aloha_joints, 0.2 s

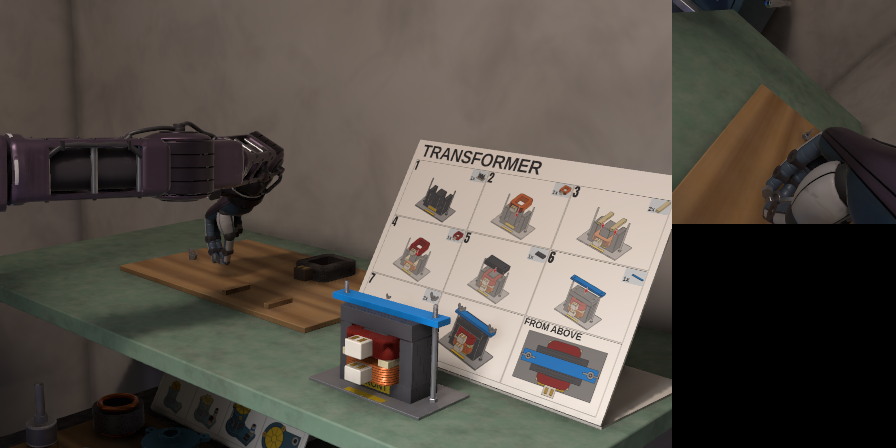R joints 87 1 -95 48 121 -62 -58, 553 129 49, 0 0 -100, -12 99 0, 7, tips 13 28 104, 20 47 106, 5 47 105, -8 34 50, -18 33 45. Torso joints 583. Base. Camera -73 -1319 454, 49 84 -22, 87 -50 1
[1.514, 0.012, -1.651, 0.840, 2.120, -1.083, -1.021, 0.08, 0.013, 0.028, 0.104, 0.020, 0.047, 0.106, 0.005, 0.047, 0.105, -0.008, 0.034, 0.050, -0.018, 0.033, 0.045, 0.583, 0.000, 0.000, 0.000]

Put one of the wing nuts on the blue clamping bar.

[1.580, 0.127, -1.649, 1.008, 2.097, -1.054, -0.873, 0.00, 0.014, 0.037, 0.101, 0.019, 0.042, 0.104, 0.005, 0.043, 0.103, -0.008, 0.035, 0.048, -0.017, 0.034, 0.044, 0.583, 0.000, 0.000, 0.000]
